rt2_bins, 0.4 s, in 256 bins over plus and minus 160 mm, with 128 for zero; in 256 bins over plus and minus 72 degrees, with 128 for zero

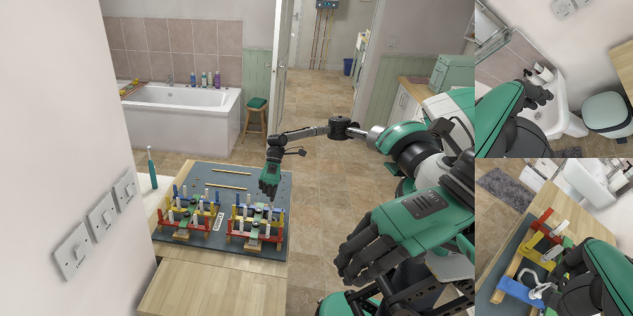R 490 -247 107, 3 2 -100, 35 94 3, 0, tips 15 37 124, 17 57 125, 6 45 63, -10 43 56, -22 42 51. L 472 346 483, 0 0 -100, -100 0 0, 96, tips 15 12 123, 21 -106 124, 4 -106 125, -13 -107 122, -28 -104 102. Base. Camera 707 603 831, -8 -84 -53, -100 9 1

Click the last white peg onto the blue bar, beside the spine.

0 127 126 120 128 127 129 254 129 131 127 129 124 127 128 128 128 128 128 128 128 128 128 128 128 128 128 128 128 0 128 128 128 128 128 128 128 128 128 128 128 128 128 128 128 128 128 128
